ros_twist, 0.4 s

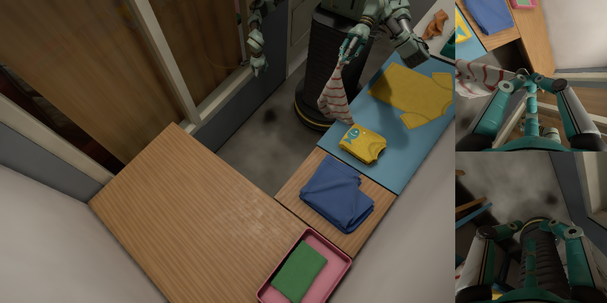R 593 -216 905, 0 0 -100, -87 -49 0, 33, tips 0 -24 147, 21 12 147, -21 12 147. L 534 248 1225, 87 3 -50, 48 17 86, 0, tips 0 7 148, 1 -3 146, -8 -3 149. Base. Camera 1463 595 2204, -24 -41 -88, -66 73 -16

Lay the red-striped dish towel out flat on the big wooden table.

right_twist: {linear: {x: 0.000, y: 0.000, z: 0.000}, angular: {x: 0.00, y: 0.00, z: 0.00}}
right_gripper: {position: 0.032}
right_thumb: {thumb_x: 0.000, thumb_y: 0.000, thumb_z: 0.000}
right_index: {index_x: 0.000, index_y: 0.000, index_z: 0.000}
right_middle: {middle_x: 0.000, middle_y: 0.000, middle_z: 0.000}
left_twist: {linear: {x: 0.029, y: -0.102, z: 0.039}, angular: {x: 0.07, y: -0.11, z: -0.11}}
left_gripper: {position: 0.045}
left_thumb: {thumb_x: 0.000, thumb_y: 0.000, thumb_z: 0.000}
left_index: {index_x: 0.000, index_y: 0.000, index_z: 0.000}
left_middle: {middle_x: 0.000, middle_y: 0.000, middle_z: 0.000}
cmd_vel: {linear: {x: 0.000, y: 0.000}, angular: {z: 0.000}}
